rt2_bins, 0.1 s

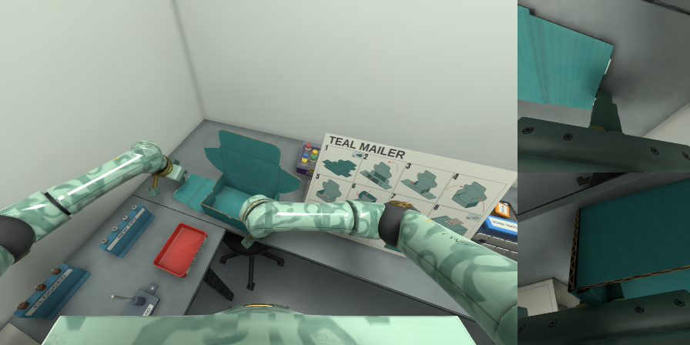R 401 -43 23, 47 -20 -86, 41 91 1, 9. L 548 303 20, 35 -5 -94, 33 94 7, 0. Base. Head 0 50. Camera 125 0 565, 64 0 -77, 0 -100 0

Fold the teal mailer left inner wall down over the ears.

0 128 128 128 128 128 127 255 128 128 127 128 128 128 255 128 128 128 128 128
